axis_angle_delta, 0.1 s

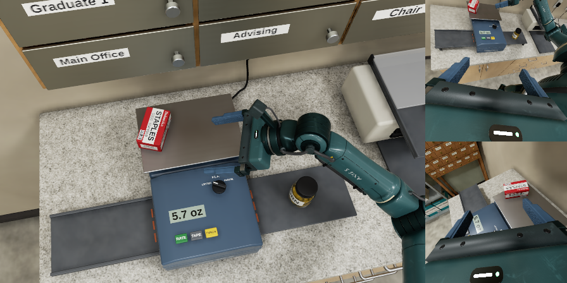R 533 -405 272, 78 37 -51, 44 -90 2, 110. L 320 56 392, 25 -76 -60, -93 -37 8, 110. Camera 347 -107 999, 24 -37 -90, -83 -56 1

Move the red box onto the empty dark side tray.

right position: 4.3 -1.5 -2.3; rotation: -0.23 0.55 -0.80 1.9
left position: 0.0 0.0 0.0; rotation: -0.38 0.59 -0.72 0.1
